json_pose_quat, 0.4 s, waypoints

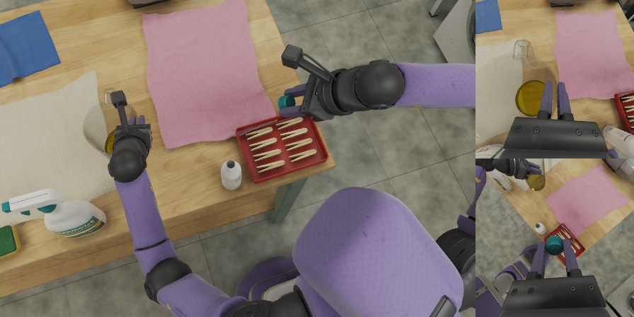R 377 -13 355, 41 49 -77, 82 -56 9, 26. L 519 265 171, 77 -15 -62, -23 -97 -6, 8. Camera 96 175 994, 31 -11 -94, -31 -95 0
{"right": {"position": [0.377, -0.013, 0.355], "rotation": [0.121, -0.824, -0.454, -0.317], "gripper": 0.026}, "left": {"position": [0.519, 0.265, 0.171], "rotation": [0.025, 0.892, -0.119, 0.436], "gripper": 0.008}}

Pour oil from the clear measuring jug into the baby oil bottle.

{"right": {"gripper": 0.000}, "left": {"position": [0.511, 0.233, 0.175], "rotation": [0.034, 0.880, -0.141, 0.452], "gripper": 0.000}}
